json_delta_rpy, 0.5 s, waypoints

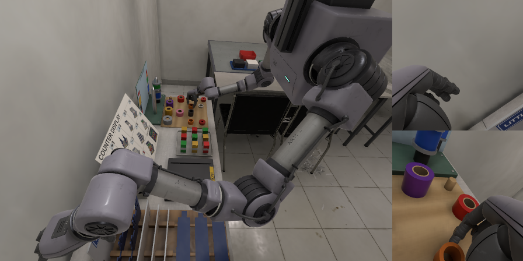R 352 -504 852, 7 7 -99, 62 -78 -1, 18, tips 14 22 124, 22 66 126, 5 44 69, -11 40 61, -27 38 55. L 615 441 1146, 0 -2 -100, -100 1 0, 96, tips 15 12 123, 26 -105 124, 5 -106 125, -16 -106 122, -40 -102 103. Base. Camera 402 605 1633, -7 -73 -68, -100 3 7

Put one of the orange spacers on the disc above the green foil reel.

{"right": {"position": {"x": 45.3, "y": -8.0, "z": 70.6}, "grip": 0.04, "thumb": {"thumb_x": 2.9, "thumb_y": 11.9, "thumb_z": -2.0}, "index": {"index_x": -1.0, "index_y": -13.4, "index_z": -4.3}, "middle": {"middle_x": 0.0, "middle_y": 0.0, "middle_z": -3.4}, "ring": {"ring_x": 0.0, "ring_y": 1.0, "ring_z": -4.0}, "little": {"little_x": 0.0, "little_y": 0.5, "little_z": -2.4}}, "left": {"position": {"x": 0.0, "y": -0.1, "z": -0.1}}}
